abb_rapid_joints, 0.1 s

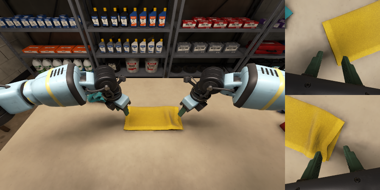R joints 114 48 -98 109 -96 72 28, 500 -203 902, 12 12 -99, 56 -83 -4, 49. L joints 106 32 -87 104 -102 81 38, 501 95 906, 11 -13 -99, -56 -83 4, 43. Torso joints 427. Base. Head 0 46. Camera 184 0 1337, 70 0 -72, 0 -100 0
T_ROB_R: MoveAbsJ [113.6,48.2,-98.2,108.8,-95.9,72.3,27.8], vmax, fine, tool0;
T_ROB_R: g_MoveTo 49.3;
T_ROB_L: MoveAbsJ [105.5,32.2,-87.2,103.9,-101.7,81.0,38.1], vmax, fine, tool0;
T_ROB_L: g_MoveTo 43.4;
Set_torso [426.9];
Set_base [0.0,0.0,0.0];
Set_head [-0.1,45.7];

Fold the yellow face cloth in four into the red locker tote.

T_ROB_R: MoveAbsJ [112.7,46.2,-97.9,106.2,-95.0,73.1,35.6], vmax, fine, tool0;
T_ROB_L: MoveAbsJ [104.6,30.4,-86.7,101.1,-101.1,81.8,45.4], vmax, fine, tool0;
Set_base [0.1,0.1,0.0];
